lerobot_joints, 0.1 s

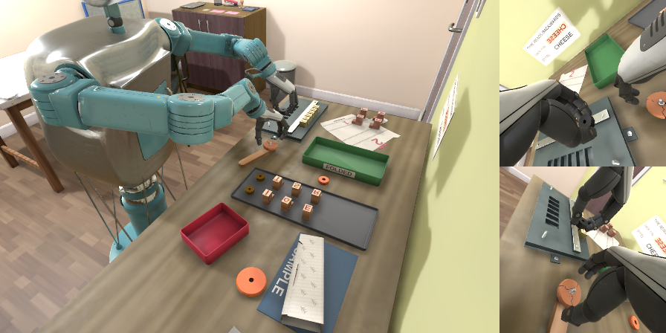R joints 100 3 -104 92 -127 55 -116, 495 121 54, 0 0 -100, 76 65 0, 66, tips 15 6 125, 24 87 126, 6 87 125. L joints 66 56 -56 124 44 -84 59, 517 240 101, 0 0 -100, -100 -1 0, 19, tips 15 -30 124, 24 -63 125, 6 -64 125. Torso joints 219. Base. Camera 658 -720 623, -21 75 -63, 97 25 -3
{"right_j1.pos": 99.5, "right_j2.pos": 2.9, "right_j3.pos": -103.7, "right_j4.pos": 92.1, "right_j5.pos": -126.6, "right_j6.pos": 55.3, "right_j7.pos": -116.3, "right_grip.pos": 68, "right_thumb_x.pos": 14.7, "right_thumb_y.pos": 6.4, "right_thumb_z.pos": 124.7, "right_index_x.pos": 24.2, "right_index_y.pos": 86.7, "right_index_z.pos": 125.5, "right_middle_x.pos": 6.0, "right_middle_y.pos": 87.4, "right_middle_z.pos": 125.1, "left_j1.pos": 66.0, "left_j2.pos": 56.4, "left_j3.pos": -55.7, "left_j4.pos": 124.5, "left_j5.pos": 43.9, "left_j6.pos": -84.1, "left_j7.pos": 58.9, "left_grip.pos": 19, "left_thumb_x.pos": 15.3, "left_thumb_y.pos": -29.9, "left_thumb_z.pos": 124.0, "left_index_x.pos": 24.3, "left_index_y.pos": -62.8, "left_index_z.pos": 124.9, "left_middle_x.pos": 6.2, "left_middle_y.pos": -64.3, "left_middle_z.pos": 125.1, "t1.pos": 218.7, "forward.pos": 0.0, "left.pos": 0.0, "turn_left.pos": 0.0}

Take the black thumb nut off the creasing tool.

{"right_j1.pos": 97.8, "right_j2.pos": 2.6, "right_j3.pos": -104.8, "right_j4.pos": 91.0, "right_j5.pos": -128.7, "right_j6.pos": 54.3, "right_j7.pos": -115.7, "right_grip.pos": 68, "right_thumb_x.pos": 14.7, "right_thumb_y.pos": 6.4, "right_thumb_z.pos": 124.7, "right_index_x.pos": 24.2, "right_index_y.pos": 86.9, "right_index_z.pos": 125.5, "right_middle_x.pos": 6.0, "right_middle_y.pos": 87.4, "right_middle_z.pos": 125.0, "left_j1.pos": 66.0, "left_j2.pos": 56.4, "left_j3.pos": -55.7, "left_j4.pos": 124.4, "left_j5.pos": 43.9, "left_j6.pos": -84.0, "left_j7.pos": 58.9, "left_grip.pos": 4, "left_thumb_x.pos": 16.7, "left_thumb_y.pos": -48.8, "left_thumb_z.pos": 117.9, "left_index_x.pos": 22.7, "left_index_y.pos": -54.1, "left_index_z.pos": 122.2, "left_middle_x.pos": 5.5, "left_middle_y.pos": -53.9, "left_middle_z.pos": 121.2, "t1.pos": 218.7, "forward.pos": 0.0, "left.pos": 0.1, "turn_left.pos": 0.0}
